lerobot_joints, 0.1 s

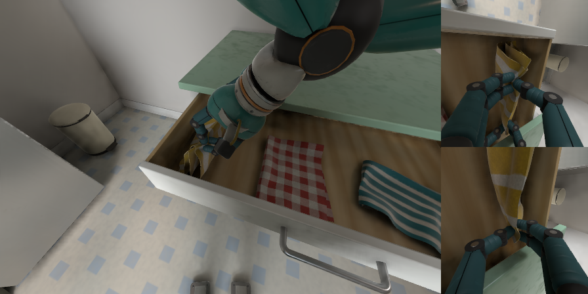R joints 64 40 -76 83 78 -36 -19, 525 -24 780, 26 55 -80, 24 76 60, 0, tips 0 -8 143, 12 8 145, -12 9 146. L joints 103 8 -114 87 86 -79 -8, 387 29 800, 22 48 -85, 28 80 53, 0, tips 0 5 142, 12 -8 145, -12 -7 145. Torso joints 487. Base. Head 0 52. Camera 184 0 1037, 62 0 -78, 0 -100 0
{"right_j1.pos": 64.3, "right_j2.pos": 40.4, "right_j3.pos": -75.6, "right_j4.pos": 82.9, "right_j5.pos": 78.1, "right_j6.pos": -35.6, "right_j7.pos": -19.1, "right_grip.pos": 0, "right_thumb_x.pos": 0.0, "right_thumb_y.pos": -7.7, "right_thumb_z.pos": 142.8, "right_index_x.pos": 11.5, "right_index_y.pos": 8.2, "right_index_z.pos": 144.8, "right_middle_x.pos": -11.5, "right_middle_y.pos": 8.7, "right_middle_z.pos": 145.6, "left_j1.pos": 102.7, "left_j2.pos": 7.6, "left_j3.pos": -114.4, "left_j4.pos": 87.4, "left_j5.pos": 86.3, "left_j6.pos": -78.9, "left_j7.pos": -8.4, "left_grip.pos": 0, "left_thumb_x.pos": 0.0, "left_thumb_y.pos": 5.5, "left_thumb_z.pos": 142.4, "left_index_x.pos": 11.5, "left_index_y.pos": -7.5, "left_index_z.pos": 144.7, "left_middle_x.pos": -11.5, "left_middle_y.pos": -7.2, "left_middle_z.pos": 145.2, "t1.pos": 486.6, "forward.pos": 0.0, "left.pos": 0.0, "turn_left.pos": 0.0, "pan.pos": -0.1, "tilt.pos": 51.6}

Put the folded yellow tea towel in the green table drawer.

{"right_j1.pos": 63.6, "right_j2.pos": 41.8, "right_j3.pos": -75.5, "right_j4.pos": 84.1, "right_j5.pos": 77.6, "right_j6.pos": -35.1, "right_j7.pos": -19.3, "right_grip.pos": 0, "right_thumb_x.pos": 0.0, "right_thumb_y.pos": 7.0, "right_thumb_z.pos": 134.7, "right_index_x.pos": 11.5, "right_index_y.pos": -4.9, "right_index_z.pos": 138.7, "right_middle_x.pos": -11.5, "right_middle_y.pos": -6.4, "right_middle_z.pos": 138.4, "left_j1.pos": 102.3, "left_j2.pos": 5.7, "left_j3.pos": -114.3, "left_j4.pos": 85.4, "left_j5.pos": 86.3, "left_j6.pos": -79.6, "left_j7.pos": -8.3, "left_grip.pos": 0, "left_thumb_x.pos": 0.0, "left_thumb_y.pos": -9.3, "left_thumb_z.pos": 134.3, "left_index_x.pos": 11.5, "left_index_y.pos": 4.9, "left_index_z.pos": 139.0, "left_middle_x.pos": -11.5, "left_middle_y.pos": 6.2, "left_middle_z.pos": 139.0, "t1.pos": 486.6, "forward.pos": 0.0, "left.pos": 0.0, "turn_left.pos": 0.0, "pan.pos": -0.1, "tilt.pos": 51.6}
